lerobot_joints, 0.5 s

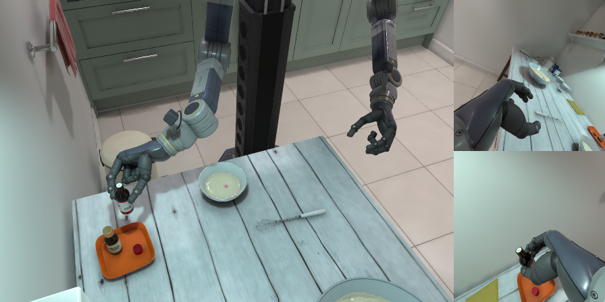R joints 68 10 -44 82 -54 -55 143, 441 -578 172, 70 -51 -50, -58 -81 1, 22, tips 15 27 124, 24 63 126, 5 65 125, -10 43 56, -22 42 51. L joints -76 -26 45 86 -38 14 133, 438 38 134, 20 -93 -31, -98 -21 -1, 50, tips 15 -14 124, 24 -79 125, 6 -79 125, -10 -40 66, -21 -39 60. Torso joints 680. Camera 946 -524 786, -65 23 -72, 33 94 0
{"right_j1.pos": 68.5, "right_j2.pos": 10.3, "right_j3.pos": -44.0, "right_j4.pos": 82.5, "right_j5.pos": -54.3, "right_j6.pos": -55.4, "right_j7.pos": 143.3, "right_grip.pos": 23, "right_thumb_x.pos": 14.8, "right_thumb_y.pos": 27.1, "right_thumb_z.pos": 124.1, "right_index_x.pos": 24.1, "right_index_y.pos": 63.5, "right_index_z.pos": 125.5, "right_middle_x.pos": 5.3, "right_middle_y.pos": 64.7, "right_middle_z.pos": 124.9, "right_ring_x.pos": -10.4, "right_ring_y.pos": 43.2, "right_ring_z.pos": 56.1, "right_little_x.pos": -22.0, "right_little_y.pos": 41.8, "right_little_z.pos": 51.1, "left_j1.pos": -76.3, "left_j2.pos": -26.1, "left_j3.pos": 44.7, "left_j4.pos": 86.1, "left_j5.pos": -38.4, "left_j6.pos": 14.2, "left_j7.pos": 132.7, "left_grip.pos": 52, "left_thumb_x.pos": 14.9, "left_thumb_y.pos": -14.0, "left_thumb_z.pos": 124.0, "left_index_x.pos": 23.9, "left_index_y.pos": -79.1, "left_index_z.pos": 125.2, "left_middle_x.pos": 6.5, "left_middle_y.pos": -78.9, "left_middle_z.pos": 125.0, "left_ring_x.pos": -10.2, "left_ring_y.pos": -39.9, "left_ring_z.pos": 66.4, "left_little_x.pos": -21.5, "left_little_y.pos": -38.9, "left_little_z.pos": 59.7, "t1.pos": 680.3}

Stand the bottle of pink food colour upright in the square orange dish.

{"right_j1.pos": 65.0, "right_j2.pos": 13.6, "right_j3.pos": -44.1, "right_j4.pos": 78.5, "right_j5.pos": -56.1, "right_j6.pos": -60.1, "right_j7.pos": 151.1, "right_grip.pos": 8, "right_thumb_x.pos": 19.2, "right_thumb_y.pos": 59.0, "right_thumb_z.pos": 111.2, "right_index_x.pos": 21.3, "right_index_y.pos": 46.1, "right_index_z.pos": 119.5, "right_middle_x.pos": 5.1, "right_middle_y.pos": 50.7, "right_middle_z.pos": 118.9, "right_ring_x.pos": -10.8, "right_ring_y.pos": 42.8, "right_ring_z.pos": 55.6, "right_little_x.pos": -21.2, "right_little_y.pos": 40.9, "right_little_z.pos": 51.7, "left_j1.pos": -76.2, "left_j2.pos": -26.1, "left_j3.pos": 44.7, "left_j4.pos": 86.1, "left_j5.pos": -38.4, "left_j6.pos": 14.2, "left_j7.pos": 132.7, "left_grip.pos": 52, "left_thumb_x.pos": 14.9, "left_thumb_y.pos": -14.0, "left_thumb_z.pos": 124.0, "left_index_x.pos": 23.8, "left_index_y.pos": -79.0, "left_index_z.pos": 125.2, "left_middle_x.pos": 6.5, "left_middle_y.pos": -78.8, "left_middle_z.pos": 125.0, "left_ring_x.pos": -10.2, "left_ring_y.pos": -39.8, "left_ring_z.pos": 66.4, "left_little_x.pos": -21.2, "left_little_y.pos": -38.9, "left_little_z.pos": 59.7, "t1.pos": 680.3}
